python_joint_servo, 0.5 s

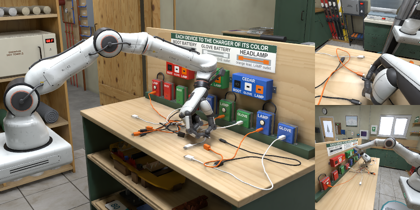R joints 18 55 57 -63 113 148, 628 -340 30, 11 -46 -88, -97 13 -19, 0, tips 24 54 154, 26 79 156, 9 64 89, -14 60 79, -31 59 72. Torso joints 516. Base. Camera -276 -1300 570, 55 78 -30, 81 -58 -2
arm.servo_j([0.315, 0.960, 1.002, -1.095, 1.972, 2.584])
arm.gripper.move(0.000)
arm.move_thumb(0.024, 0.054, 0.154)
arm.move_index(0.026, 0.079, 0.156)
arm.move_middle(0.009, 0.064, 0.089)
arm.move_ring(-0.014, 0.060, 0.079)
arm.move_little(-0.031, 0.059, 0.072)
torso.move(0.516)
base.move(0.000, 0.000, 0.000)

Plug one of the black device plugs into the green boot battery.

arm.servo_j([0.212, 0.755, 1.281, -1.119, 1.795, 2.505])
arm.move_thumb(0.027, 0.073, 0.143)
arm.move_index(0.030, 0.061, 0.145)
arm.move_ring(-0.014, 0.062, 0.078)
arm.move_little(-0.031, 0.060, 0.072)
